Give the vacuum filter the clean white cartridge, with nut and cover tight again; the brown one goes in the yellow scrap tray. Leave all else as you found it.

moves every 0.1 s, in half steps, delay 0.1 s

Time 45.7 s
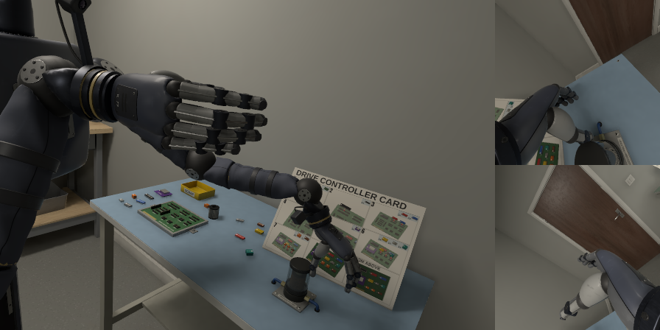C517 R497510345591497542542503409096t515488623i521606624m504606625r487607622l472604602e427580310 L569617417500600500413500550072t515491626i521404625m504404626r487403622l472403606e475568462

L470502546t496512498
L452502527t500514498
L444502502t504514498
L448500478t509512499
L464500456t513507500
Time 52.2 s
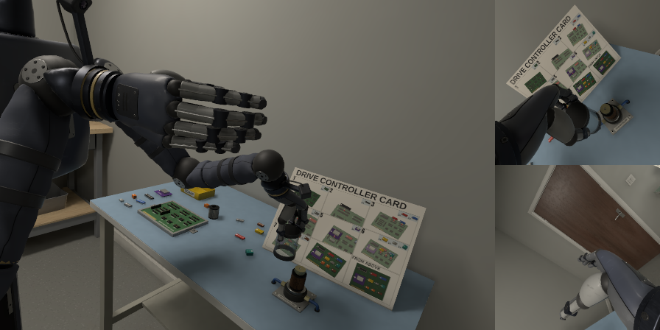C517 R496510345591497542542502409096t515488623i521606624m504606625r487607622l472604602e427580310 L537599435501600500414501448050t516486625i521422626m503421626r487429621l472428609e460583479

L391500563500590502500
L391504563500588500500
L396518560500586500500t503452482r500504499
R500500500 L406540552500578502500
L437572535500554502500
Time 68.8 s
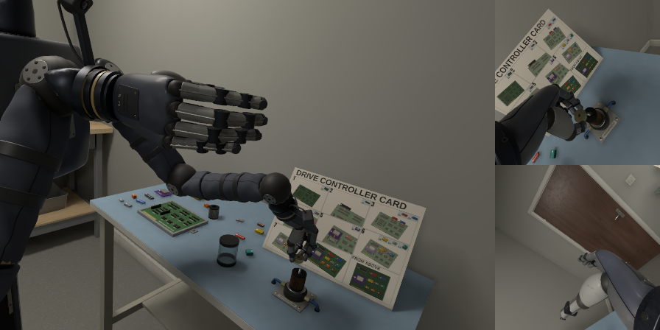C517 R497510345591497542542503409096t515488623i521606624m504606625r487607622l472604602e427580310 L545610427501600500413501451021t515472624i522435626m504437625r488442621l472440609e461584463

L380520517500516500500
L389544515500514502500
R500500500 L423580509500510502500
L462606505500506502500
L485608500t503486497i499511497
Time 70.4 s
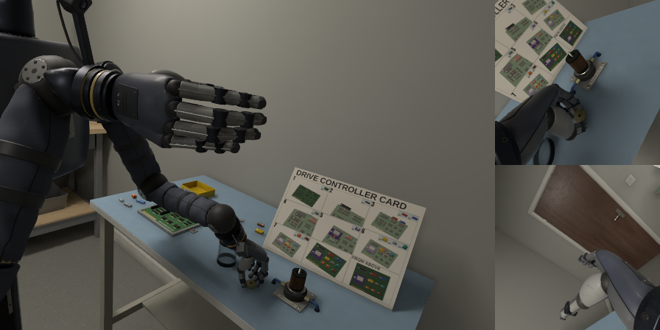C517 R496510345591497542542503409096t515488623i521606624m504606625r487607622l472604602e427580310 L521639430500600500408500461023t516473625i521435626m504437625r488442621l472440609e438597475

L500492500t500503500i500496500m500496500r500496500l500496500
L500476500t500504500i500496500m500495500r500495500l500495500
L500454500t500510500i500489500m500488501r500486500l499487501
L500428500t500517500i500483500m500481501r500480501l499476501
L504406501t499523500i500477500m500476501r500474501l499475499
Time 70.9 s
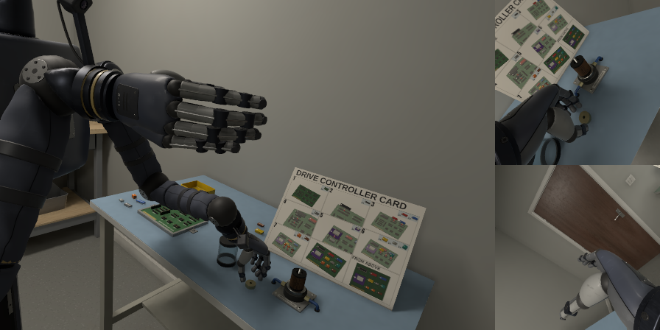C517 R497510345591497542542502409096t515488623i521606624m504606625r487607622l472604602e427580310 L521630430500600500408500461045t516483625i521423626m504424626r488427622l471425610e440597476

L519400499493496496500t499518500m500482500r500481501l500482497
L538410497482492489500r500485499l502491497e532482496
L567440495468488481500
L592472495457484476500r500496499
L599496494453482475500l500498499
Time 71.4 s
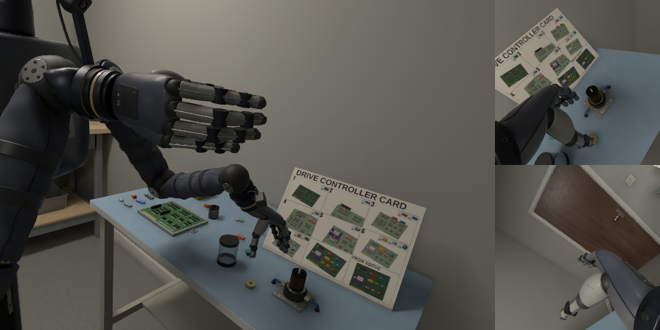C517 R496510345591497542542502409096t515488623i521606624m504606625r487607622l472604602e427580310 L535611428513597479412501453081t515501625i521406626m503406626r488405622l473406607e447593473

L594506495455482474500
L569514495466486479500
L542516496479492486500l500500501
L519512499489496493500
L506506500l499500500
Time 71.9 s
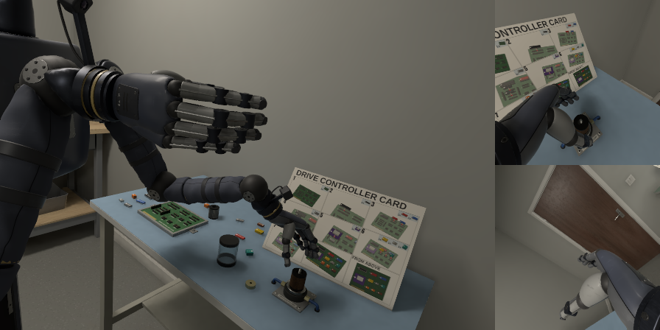C517 R497510345591497542542503409096t515488623i521606624m504606625r487607622l472604602e427580310 L552613426529585457417500444081t515501625i521406626m503406626r488405622l473404607e447594469

Ll500499500
hold
hold
L500518500t500493500i500506500m501508500r500508500l500509502
L500536500t500490500i500510500m501512500r500512500l500508503
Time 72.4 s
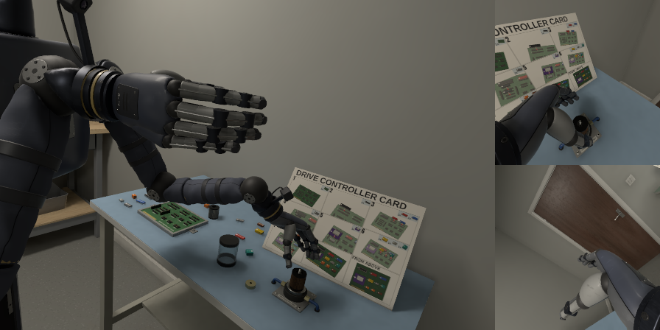C517 R496510345591497542542502409096t515488623i521606624m504606625r487607622l472604602e427580310 L552614426530585457417500444078t515500625i521407626m504407626r488406622l473406607e447594469

L500548500t500490500m500512500r500512500l500509502e491506502
L500544500t500491500i500509500m500512500r500512500l500512501e491506502
L500538502t500491500i500510500m500512500r500512500l500512500e492504500
L500528500498498500500t500491500i500510500m500512500r500512500l500510500e494504499
L500514500t500491500i500512500m500506500r500505500l500508500e498502500
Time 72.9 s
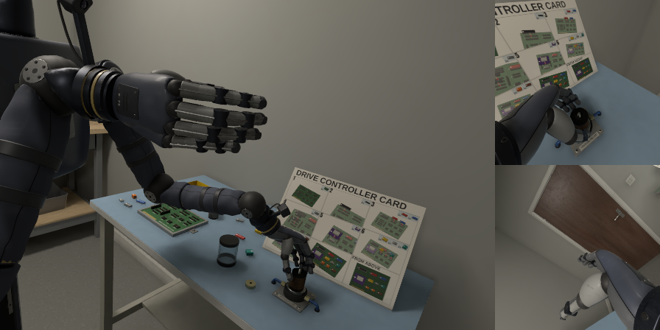C517 R497510345591497542542502409096t515488623i521606624m504606625r487607622l472604602e427580310 L552625426530585456417500444045t515485625i521423626m504427626r488426622l472424609e445595469

L500504500500500500500t500490500i500507500m500505500r500505500l500504500
Lt500501499i500503499m500501499r500505500l500505500
Lt501489497i499506498m500505498r500506500l500505500
Lt502472491i499515495m500510496
Lt505456482i499523492m500513495
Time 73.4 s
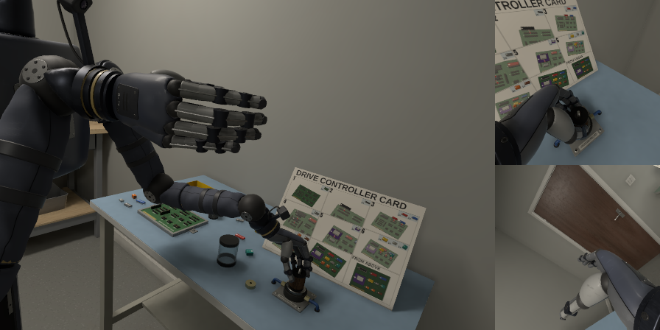C517 R497510345591497542542502409096t515488623i521606624m504606625r487607622l472604602e427580310 L552625426530585456417500444033t515478624i521431625m504430625r488434622l472432610e445595469

L500494500i499523492m501514495
L500472500t503464486i499522493m501516495r500503500l500503500
L499444504t502471490i499519494m501514496
L493416513500498500500
L482408528500494500500t501472491i500519495
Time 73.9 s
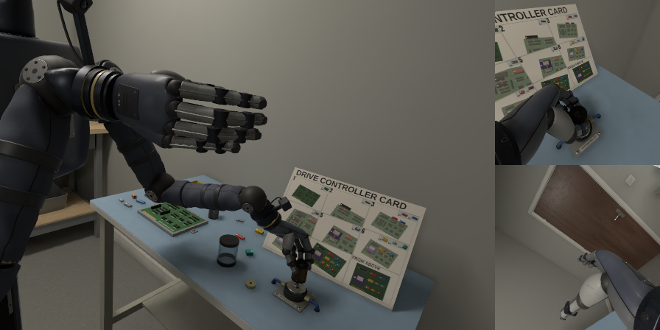C517 R497510345591497542542503409096t515488623i521606624m504606625r487607622l472604602e427580310 L551615427530585457418500443032t516476624i521431625m504430626r488437622l472435610e446594470

L462436560500486500500
L446474591500480502500t502468489i499520494m501515495
L435498607500476502500t502466487i498521493e439514559
L435502609500476502500e435510560
L435502607501476502500t502467488i499520493e432508555
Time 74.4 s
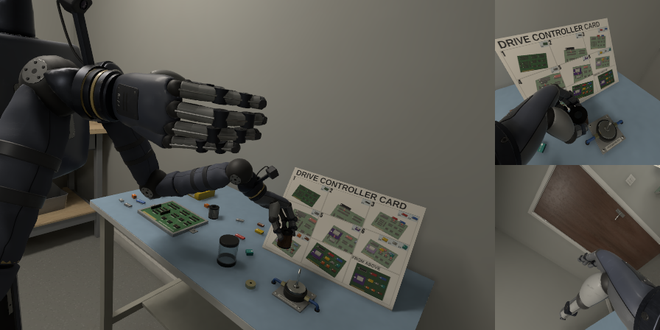C517 R496510346591497542542502409096t515488623i521606624m504606625r487607622l472604602e427580310 L538606450537585462429500430031t515477624i521432625m504430626r488437622l472436610e435597482

L437502608501476502500t502468489i500519494m501514496e431506550
L437502608502476500500t501469489e430502548
L435502607500474500500t501470490i500518495m500513496e428498546
L435502607500474502500t501471491i499517495
L437502608501476502500t502473491
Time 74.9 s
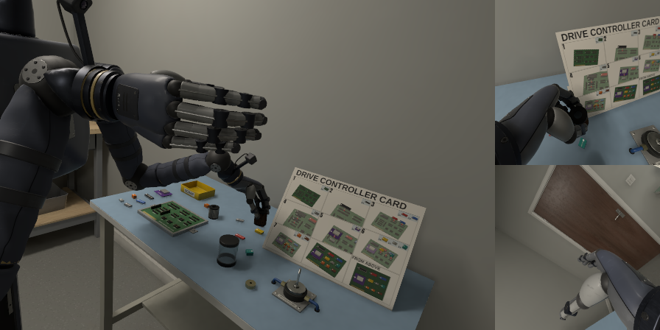C517 R496510345591497542542502409096t515488623i521606624m504606625r487607622l472604602e427580310 L522606479544585471446499416032t515477624i522432625m503430626r488437622l472436610e416597495

L437500608501476502500t502474492i498516495
L438500606502476500500t501475493i499515496m501512496
L438500606502476500500e434486524
L438502606501476502500e437484521
L438500606500476502500t501482496i499511497m501510497e442484516
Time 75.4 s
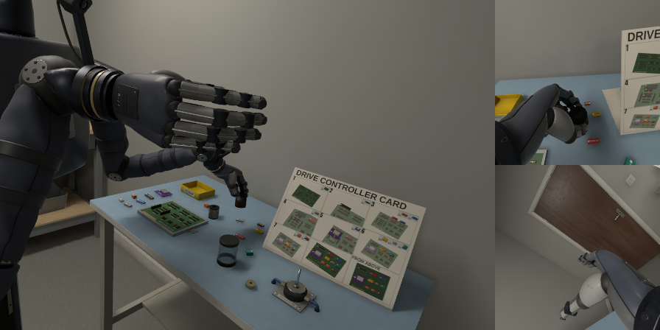C517 R496510345591497542542502409096t515488623i521606624m504606625r487607622l472604602e427580310 L506606508548586482466499406032t514478624i522432625m504430626r488437622l472436610e398594502

L438500606500474500500t501480495i499511497e446486511
L438500606502474500500t501482496i499510497
L438500606501476502500t501481495
L438500606501476502500t501478494i499512496m501510496
L438500606501476502500t502476493i499513496m501511496e466484506
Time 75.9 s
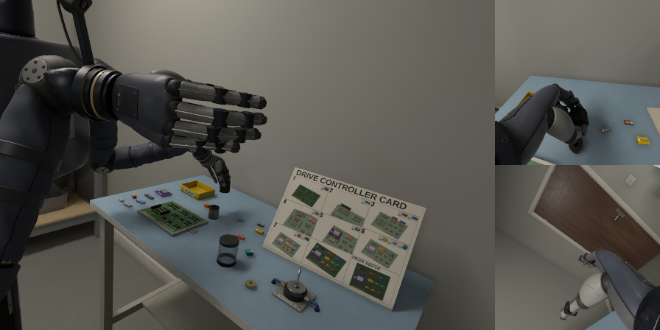C517 R496510345591497542542502409096t515488623i521606624m504606625r487607622l472604602e427580310 L489606537550587493488499401032t514478624i521432625m504431626r488437622l472436610e386590504

L438500606502476500500t502474492i499514496e471484509
L438500606500474500500t502472492e477486509
L438502606500474502500t502471491i499515496m500512496e483488508
L441504602501476502500t503470490i499516495e489488510
L446526591502478500500t503470491e491494502
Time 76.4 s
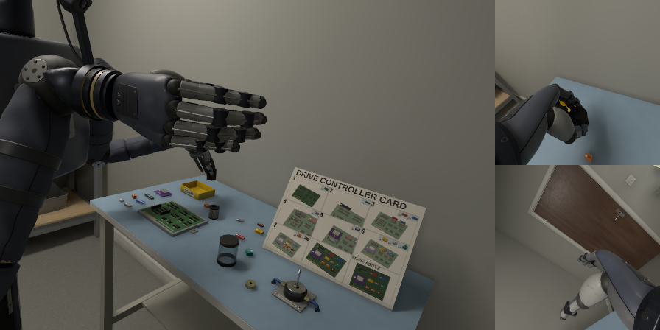C517 R496510345591497542542502409096t515488623i521606624m504606625r487607622l472604602e427580310 L473607565549587504510499400032t515478624i521432625m504431626r488437622l472436610e380586506

L456548573502482500500t503468489i499518494m501513495
L474556543t503466488i499519494m501514495
L492548516502496500500
L500530502t502467489i500518494
Lt501475493i500514496m501512496
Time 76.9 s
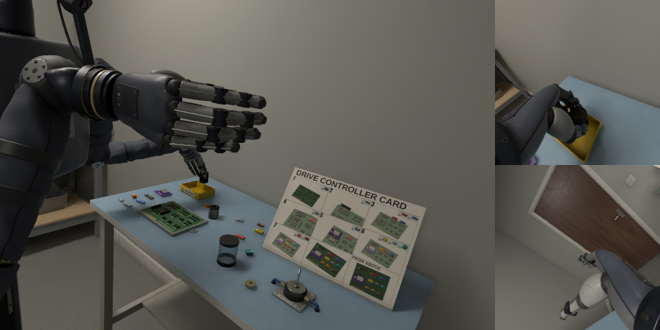C517 R497510346591497542542502409096t515488623i521606624m504606625r487607622l472604602e427580310 L467618576548587509518500402031t515478624i521432625m504431626r488437622l472436610e380588504

Lt501480495i500512497m501510497
Lt501481495i499511497
hold
Li499510497
L500500498t501479495i499511497
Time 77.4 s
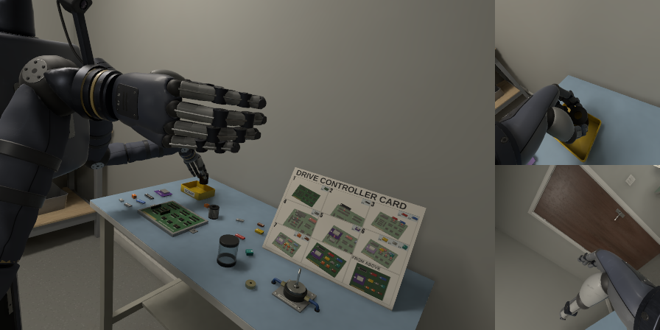C517 R496510346591497542542502409096t515488623i521606624m504606625r487607622l472604602e427580310 L467619576548587509518500402032t515478624i522432625m504430626r488437622l472436610e380588504

Lt501476494i499513496m500511496
Lt502474493i499514496
L500500498
hold
Lt502475493
hold
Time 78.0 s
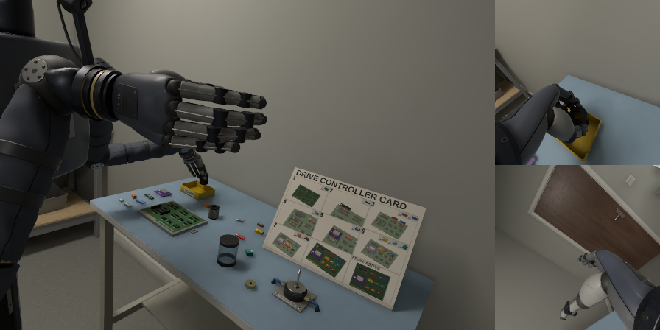C517 R496510345591497542542502409096t515488623i521606624m504606625r487607622l472604602e427580310 L467619576548587509518500402032t515478624i521433625m504431626r488437622l472436610e380588503

hold
L488520499
L479542501
L482554499t502473492m501512496
L492552500t502475493i499513496m501511496e499508489
L500540500
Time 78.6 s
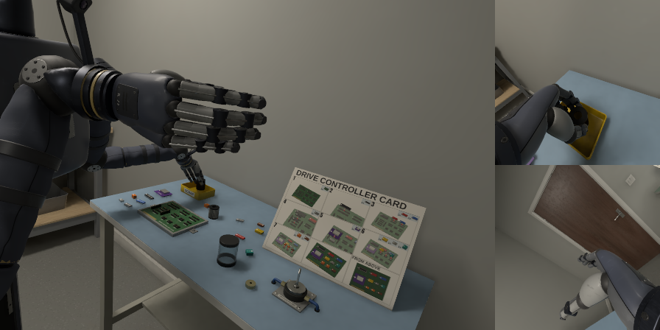C517 R496510345591497542542502409096t515488623i521606624m504606625r487607622l472604602e427580310 L464629576548587509518500402032t515478624i521432625m504431626r488437622l472436610e379590500

L500526500
L500512498
hold
hold
hold
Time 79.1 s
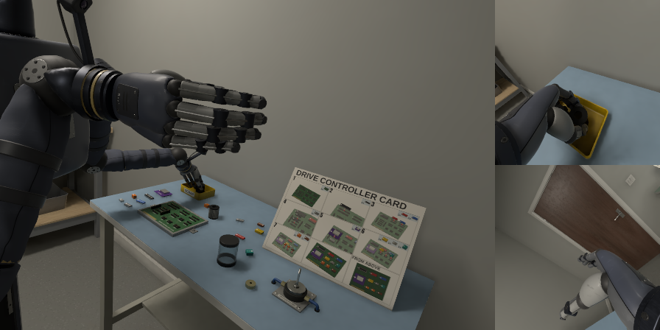C517 R496510345591497542542502409096t515488623i521606624m504606625r487607622l472604602e427580310 L464632575548587509518500402032t515478624i521432625m504431626r488437622l472436610e379591499

hold
hold
L500500502
hold
L500500502
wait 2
Lt501481495i499510497m500508497
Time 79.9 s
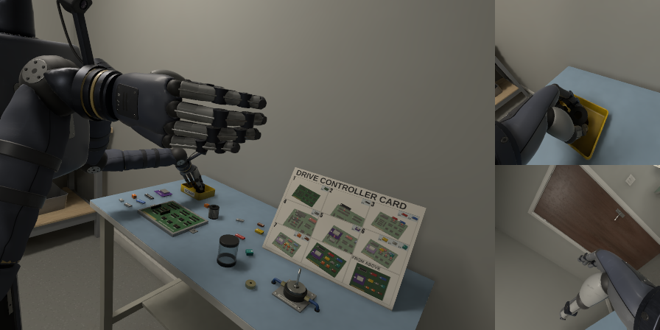C517 R496510345591497542542502409096t515488623i521606624m504606625r487607622l472604602e427580310 L464632576548587509518500402032t515478624i521432625m504431626r488437622l472436610e379591499

L500498500t500493499i500504499m500503499
L500496500t500501500i500499500m500499500r500499500l500499500
L500492500t500502500i500498500m500498500r500497500l500497500
L500472500t500503500i500497500m500497500r500496500l500496500
L500446498t500504500i500496500m500496500r500495500l500495500
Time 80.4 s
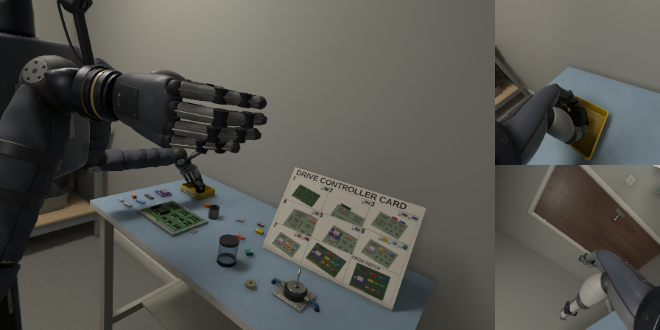C517 R497510346591497542542502409096t515488623i521606624m504606625r487607622l472604602e427580310 L464630576548587509518500402037t515481624i521430625m504428626r488435622l472433610e379590500

L505416487500502500500t500510500i500488500m500488500r500487500l499482500e489482520
L512404470498504500500t500517500i500480500m500481500r500480501l500479499e488480522
L527428437499508498500t500517500i500479500m500481500r500474500l500479498e492492506
L538464407500514498500r500483500l501488497
L547488388500516500500r500490499
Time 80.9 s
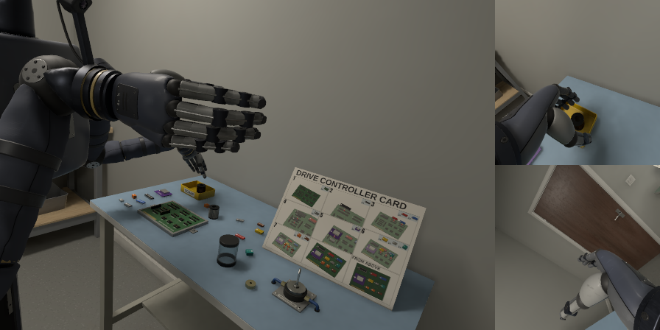C517 R496510346591497542542502409096t515488623i521606624m504606625r487607622l472604602e427580310 L469612563549587506513500401078t515500625i521407625m504407626r488408622l472408608e376588501

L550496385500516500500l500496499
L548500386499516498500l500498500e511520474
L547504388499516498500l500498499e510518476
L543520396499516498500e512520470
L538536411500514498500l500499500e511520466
